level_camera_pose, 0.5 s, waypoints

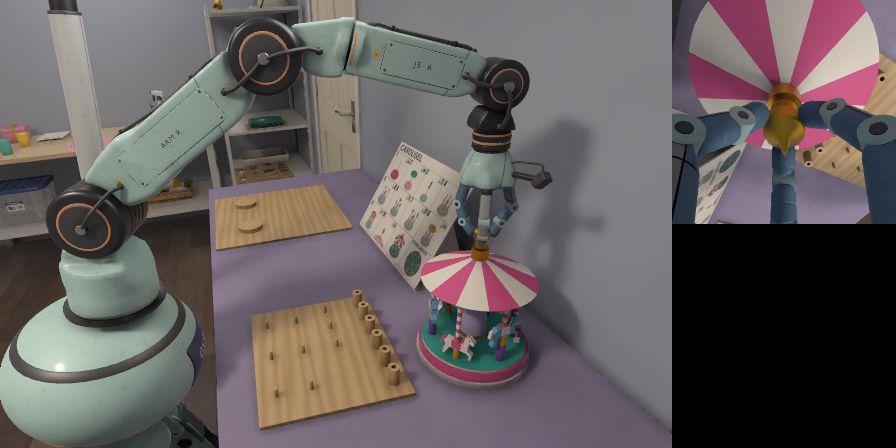R 241 348 687, 0 100 -1, -98 0 -20, 25, tips 0 -20 146, 17 10 146, -18 10 146. Base. Camera 616, -2 42 91, 100 5 0
R560587422500600499402500480025t500500500i500500500m500500500 B500500500

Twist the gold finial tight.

R560587422500600500414500450010t500507497i491494496m509494496
